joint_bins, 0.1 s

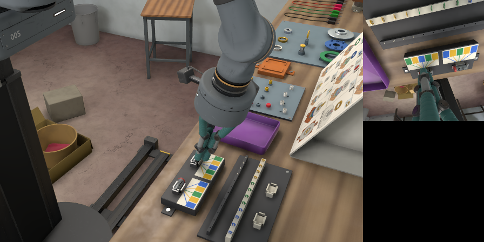R joints 5 -11 60 96 -3 45 -44, 530 49 848, -26 7 -96, 48 -85 -19, 2. Torso joints 841. Camera 760 -522 1391, -35 72 -60, 90 43 -1

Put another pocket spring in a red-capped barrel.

128 128 129 128 129 127 128 0 128
